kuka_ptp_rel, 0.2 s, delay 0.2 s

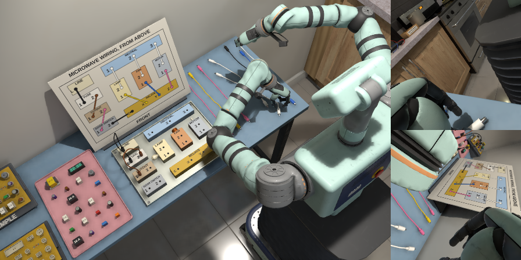R joints 90 53 -60 101 92 -72 4, 580 -64 226, 52 -17 -84, 25 97 -4, 11, tips 13 23 104, 13 56 106, 5 37 62. L joints 68 14 -51 85 127 -108 -12, 361 -83 43, -14 10 -98, 60 80 0, 12, tips 12 -22 104, 13 -56 105, 5 -37 63. Torso joints 234. Base. Camera -118 570 1289, 42 -23 -88, -58 -81 -6

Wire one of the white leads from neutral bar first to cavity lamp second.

R: GRIP(11.3)
L: PTP_REL {A1 -1.56, A2 -0.44, A3 -0.30, A4 -0.67, A5 -2.14, A6 1.09, A7 -1.08}
